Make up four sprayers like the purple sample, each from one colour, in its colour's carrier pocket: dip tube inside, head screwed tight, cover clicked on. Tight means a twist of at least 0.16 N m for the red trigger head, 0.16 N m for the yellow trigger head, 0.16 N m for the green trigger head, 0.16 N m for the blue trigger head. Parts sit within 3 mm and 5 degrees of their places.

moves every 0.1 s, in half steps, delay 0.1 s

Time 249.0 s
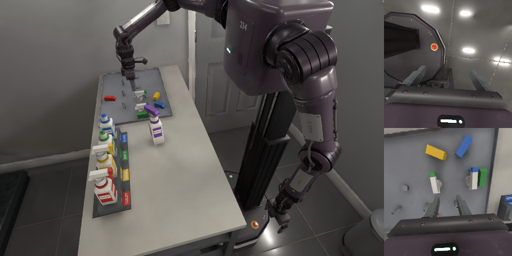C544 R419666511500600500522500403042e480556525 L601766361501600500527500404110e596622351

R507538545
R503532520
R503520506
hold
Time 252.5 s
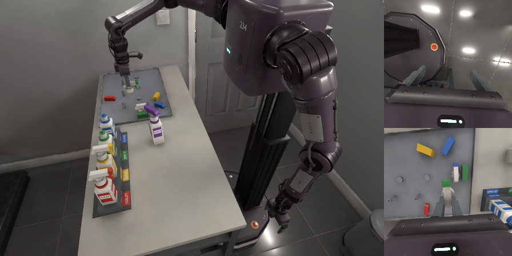C544 R417649491500600500525500403016e479553523 L601766361501600501527500404110e596622351

R494434391e467464449
R494442388500498500500e465462437
R493452384e463464421
R491458382e465466410
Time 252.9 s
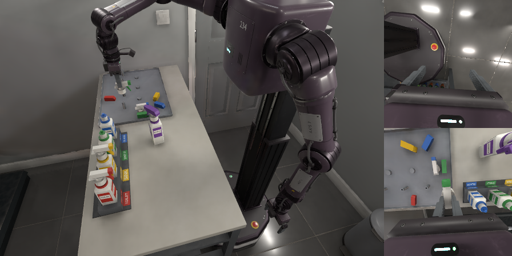C544 R414634464500600500526500403016e469543507 L601766361501600501527500404110e596622351

R491468380e471474408
R493476380498498500500
R492486376e480492392
R492494378e487496381
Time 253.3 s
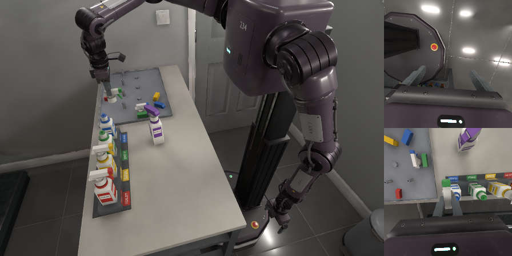C544 R411629440500600500526500404016e464540492 L601766361501600501527500404110e596622351

R492498378e494510375
R493504384e505518371
R494514402e514526384
R496522426e520538399
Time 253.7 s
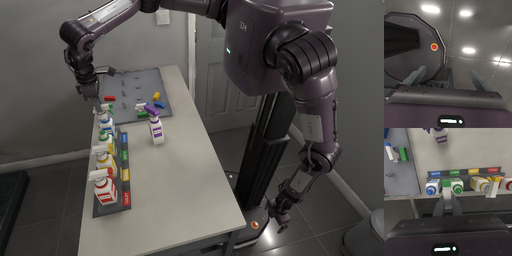C544 R409630413500600500527500404016e463541464 L601766361501600501527500404110e596622351

R498530460
R500534488
R501522504
hold
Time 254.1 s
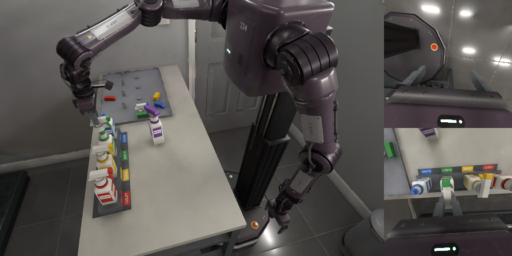C544 R408637405500600500526500404016e465548450 L601766361501600501527500404110e596622351

hold
hold
hold
hold
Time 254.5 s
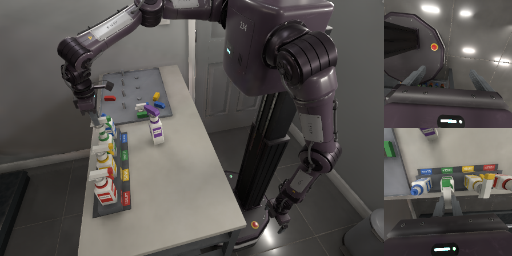C544 R408637405500600500527500404016e465549451 L601766361501600501527500404110e596622351

hold
R503500508
hold
hold
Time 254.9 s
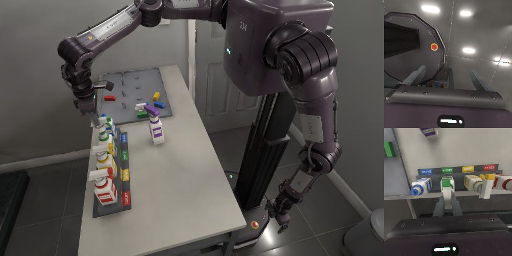C544 R408637405500600500527500404016e465548451 L601766361501600501527500404110e596622351

hold
R503504504502500502500
R501512504
R502516502
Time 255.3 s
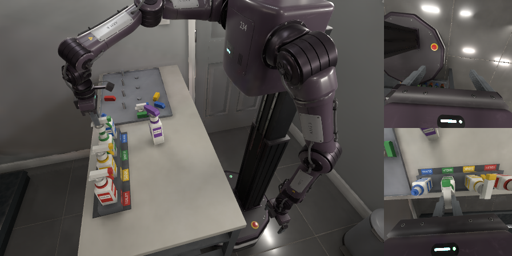C544 R408638405499600501527501404016e465549451 L601766361501600501527500404110e596622351

R502516502
R503516504
R503516504
R503512504
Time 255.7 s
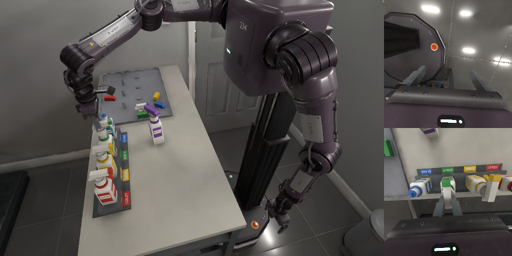C544 R408642405499600501527501404016e465551450 L601766361501600501527500404110e596622351

R503510504
R503508504
hold
R503500504
